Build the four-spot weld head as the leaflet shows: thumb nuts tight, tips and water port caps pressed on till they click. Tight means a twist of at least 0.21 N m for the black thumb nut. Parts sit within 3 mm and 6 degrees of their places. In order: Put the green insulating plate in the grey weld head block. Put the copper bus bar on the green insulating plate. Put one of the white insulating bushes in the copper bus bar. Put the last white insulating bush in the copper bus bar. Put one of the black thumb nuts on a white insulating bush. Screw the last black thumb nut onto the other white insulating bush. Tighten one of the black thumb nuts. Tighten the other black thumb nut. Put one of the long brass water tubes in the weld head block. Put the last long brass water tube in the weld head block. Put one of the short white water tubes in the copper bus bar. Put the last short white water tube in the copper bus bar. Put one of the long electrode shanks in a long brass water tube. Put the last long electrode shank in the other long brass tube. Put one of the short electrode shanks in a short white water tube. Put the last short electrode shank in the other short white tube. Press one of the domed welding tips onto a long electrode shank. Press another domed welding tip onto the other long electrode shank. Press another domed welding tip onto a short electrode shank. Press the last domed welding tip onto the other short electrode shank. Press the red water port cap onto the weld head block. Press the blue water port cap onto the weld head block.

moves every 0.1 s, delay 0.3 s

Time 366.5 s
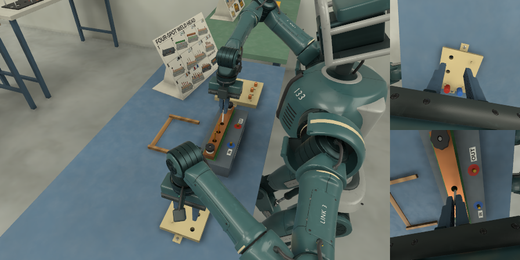C542 R527649441501600499594499465005e562576506 L496655339501600498406501534035e545612285

R500519501
R500520500
R500516500
R500510500
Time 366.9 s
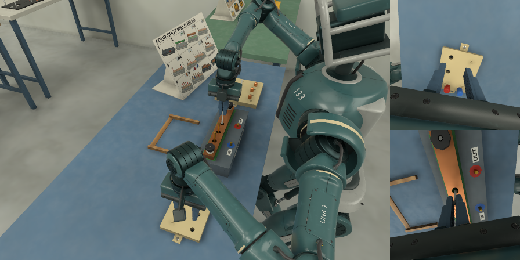C542 R527654442501600499594499465005e561578506 L496655339501600498406501534035e545612285

hold
hold
hold
R500505500
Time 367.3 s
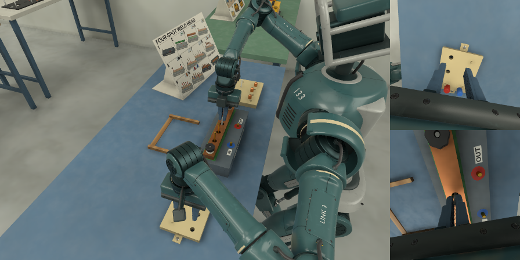C542 R527658442501600499594499465005e559580506 L496655339501600498406501534035e545612285

R500510500500500500515e498501498
R500509500
hold
hold
R501498500
